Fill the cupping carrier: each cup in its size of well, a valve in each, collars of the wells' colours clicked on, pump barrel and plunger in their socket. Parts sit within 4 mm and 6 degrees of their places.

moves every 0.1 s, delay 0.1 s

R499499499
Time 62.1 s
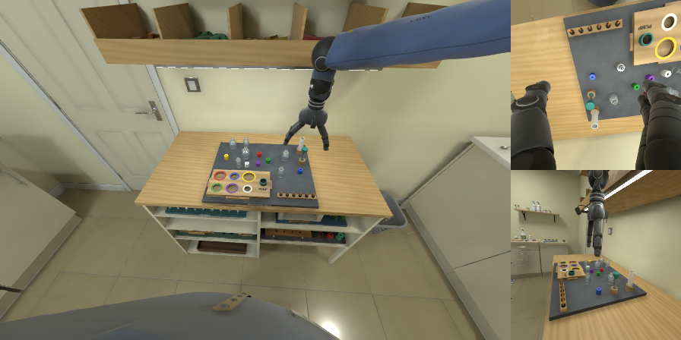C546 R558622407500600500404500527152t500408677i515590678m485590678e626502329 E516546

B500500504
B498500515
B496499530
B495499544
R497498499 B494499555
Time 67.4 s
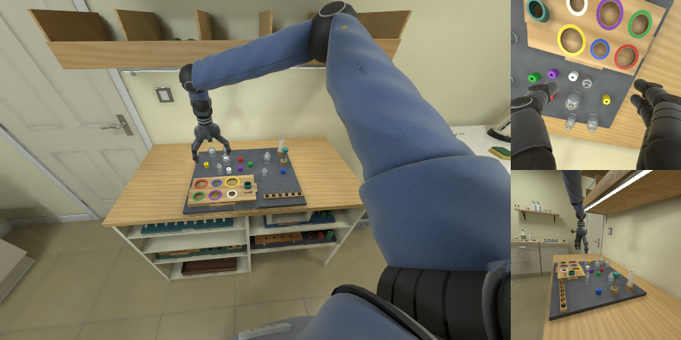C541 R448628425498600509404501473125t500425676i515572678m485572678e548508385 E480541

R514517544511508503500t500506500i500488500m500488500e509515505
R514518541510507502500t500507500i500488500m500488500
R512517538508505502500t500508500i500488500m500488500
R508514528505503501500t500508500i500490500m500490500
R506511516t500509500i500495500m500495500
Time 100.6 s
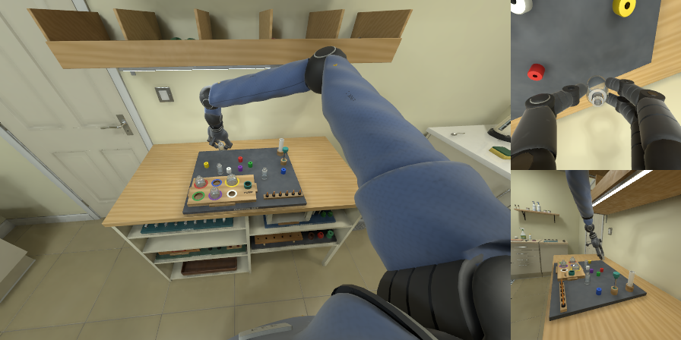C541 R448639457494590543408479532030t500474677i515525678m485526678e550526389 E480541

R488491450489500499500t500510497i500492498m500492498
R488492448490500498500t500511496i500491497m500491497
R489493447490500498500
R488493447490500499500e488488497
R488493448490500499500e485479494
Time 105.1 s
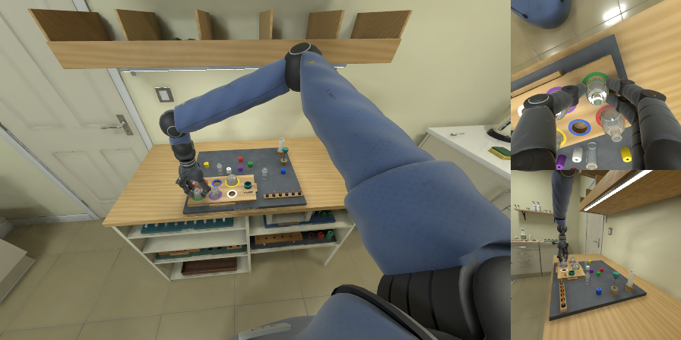C541 R432653382499600500407499536034t500471676i515527678m485528678e533525388 E480541

R500488499t500491500i500509500m500509500
R501479499t500492500i500508500
R506468501t500494500i500506500
R512464504e516478496
R521471508500504499500
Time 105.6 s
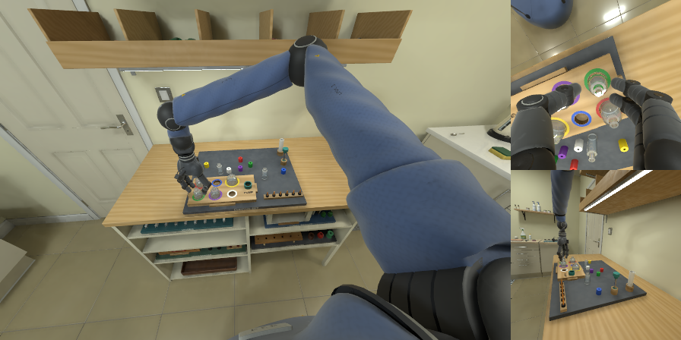C541 R435640383498600500406498535052t500462676i515536678m485537678e538517387 E480541

R528483512500508499500
R535493516500509500500
R542499519500508500500e542503502
R545500519500509500500i500501500e543502500
R545500519500509500500e543502498
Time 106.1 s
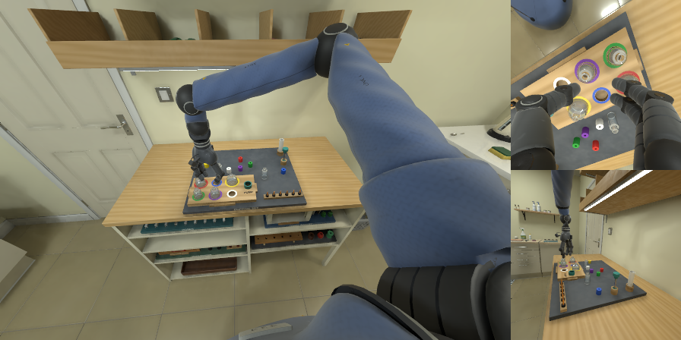C541 R453636392498600501412498548053t500462676i515537678m485537678e559516387 E480541

R545500519500509499500
R545499520500509499500
R545500520500509499500e541505495
R545501520501509500500e540504493
R545500520501509500500e539505492
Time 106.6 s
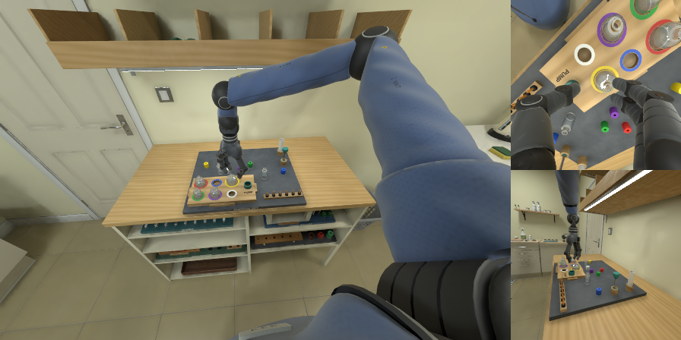C541 R478637403498600501422498563053t500461676i515537678m485537678e583517384 E480541

R545500519500508499500e538508492
R544500519500508499500e536507491
R543500519500509500500e534506490
R538499516501509500500e530505490
R531500513501508499500
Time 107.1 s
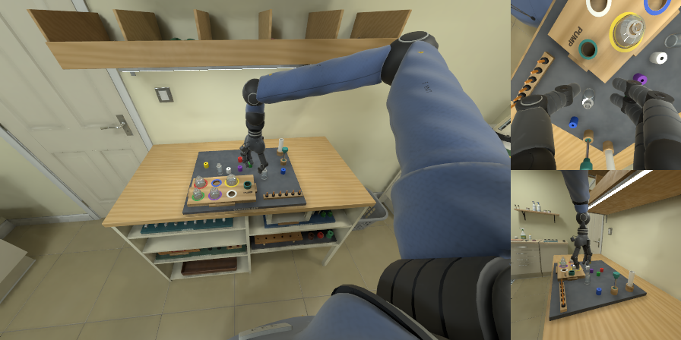C541 R503638415498600501434498575053t500461676i515537678m485537678e603520379 E480541

R522503509
R514505506
R507503502
R502500500
hold
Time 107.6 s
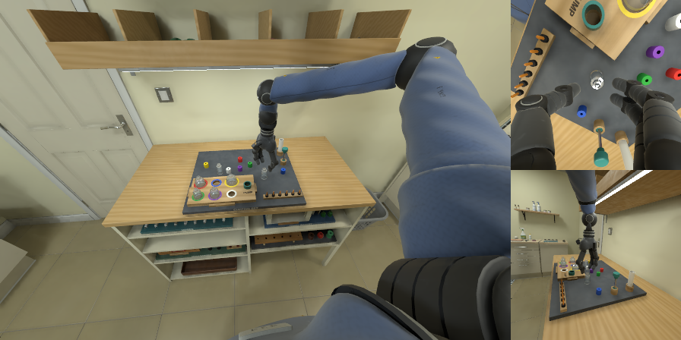C541 R512640419499600501438498578053t500461676i515537678m485537678e608522377 E480541

R499498498500501500500
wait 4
R499498499
hold
hold
R498509499t500504500i500496500m500497500
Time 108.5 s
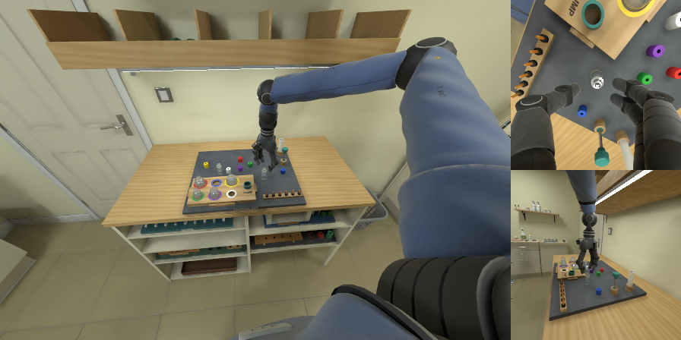C541 R512640419499600501438498579053t500461676i515537678m485537678e608522377 E480541

R498520499m500496500
R499527499t500504500i500496500e496514505
R499526499t500504500i500496500m500496500e498513504
R499520499501499500500t500504500i500496500m500496500e497512504
R499512498t500504500i500496500m500496500
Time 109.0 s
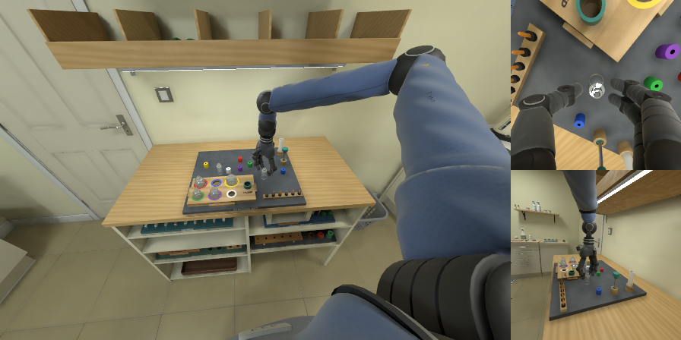C541 R512652419499600501438498579043t500467676i515532678m485532678e605528379 E480541

R499504498t500504500i500496500m500496500
Rt500504500i500496500m500496500
Rt500504500i500496500m500496500
R499497499t500504500i500496500m500496500
R497490498t500504500i500496500m500496500
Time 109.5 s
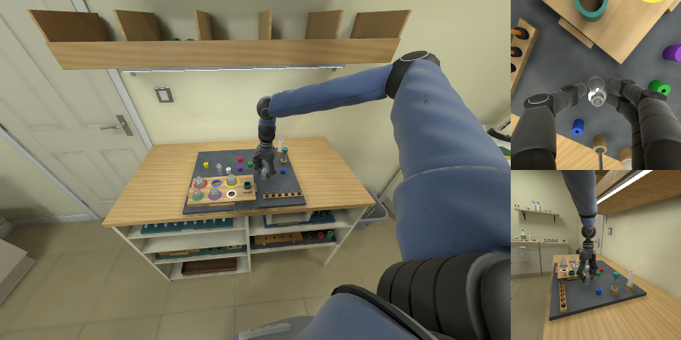C541 R511655419499600502438498578030t500474676i515526678m485526678e605529380 E480541

R493482497t500504500i500496500m500496500
R482475494t500499500i500496500m500501500
R470473491t500504499i500498500m500498500e479486505
R460475490t500509497i500496498m500494498e470486508
R456478489e467489509
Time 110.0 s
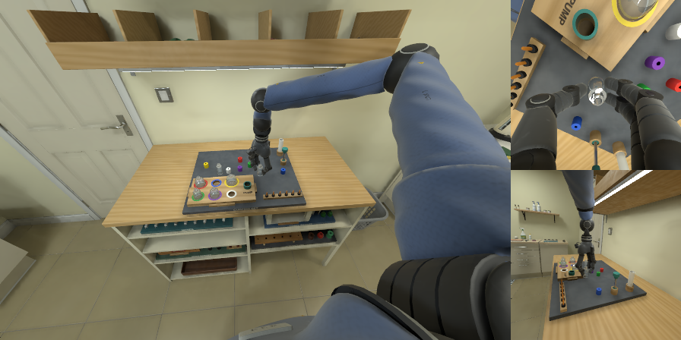C541 R499643416499600502438498578027t500475676i515524678m485525678e597522382 E480541

R455480488t500506498m500495499e465492509
R455482488t500507498i500495499e464492508
R455483488e463493507
R454484487t500508498i500494499m500493498e460484504
R453487487i500493498e456478501
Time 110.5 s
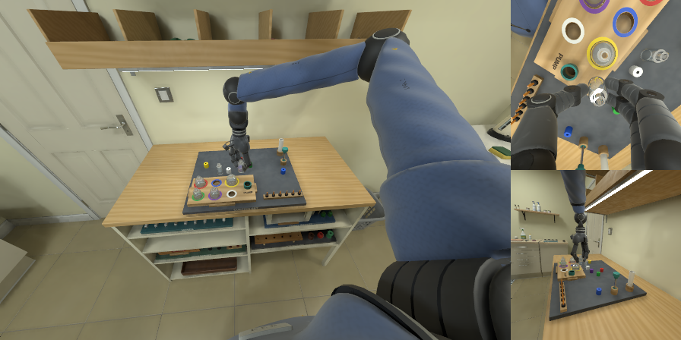C541 R477634411499600502438498578026t500476676i515524678m485525678e575515385 E480541

R453490487t500508497m500492498e456486502
R454501487t500509497i500493498e459502505
R457513489e461512506
R469526492t500510497i500492498m500492498e470520507
R481531494m500491497e481523507
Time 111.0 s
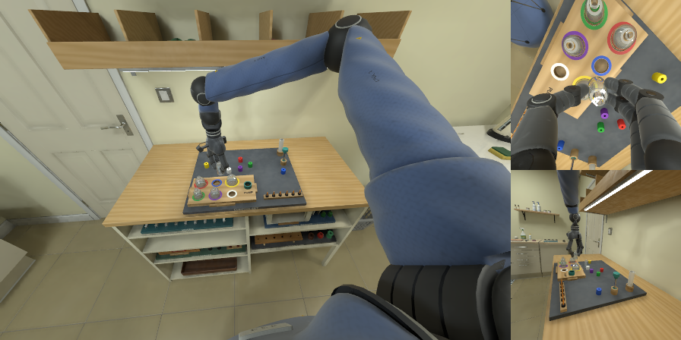C541 R452638405500600502438498578025t500476676i515523678m485525678e553515387 E480541

R492528496t500511496i500491497e490521506
R498519498e498515504
R499508498e500508502
Re500504501
hold
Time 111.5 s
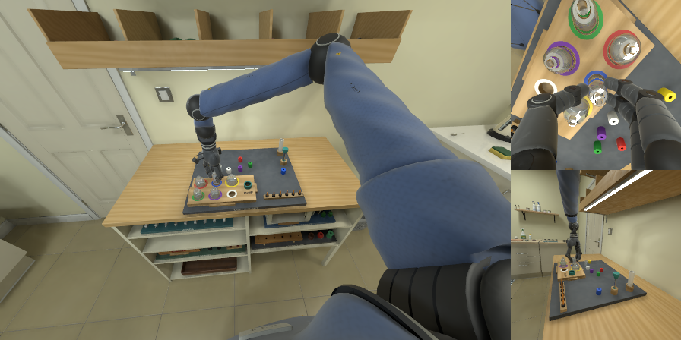C541 R450647404499600502438498578025t500476676i515523678m485524678e550521388 E480541

R500499499
hold
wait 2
R500499499
hold
hold
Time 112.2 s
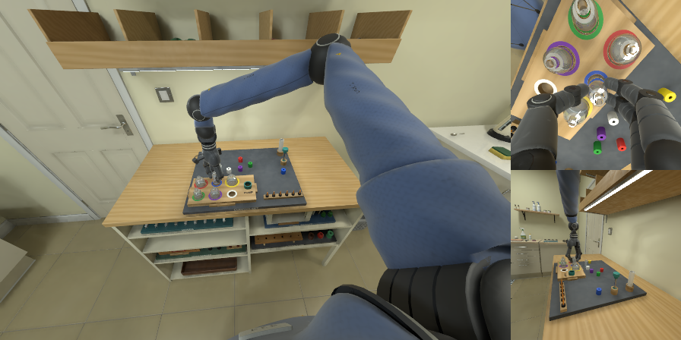C541 R450648404499600502438498578025t500476676i515523678m485524678e550521388 E480541

hold
R500499498500500501500
R500501498
R500503498501500501500
R499504498501500501500
R499504498501500501500
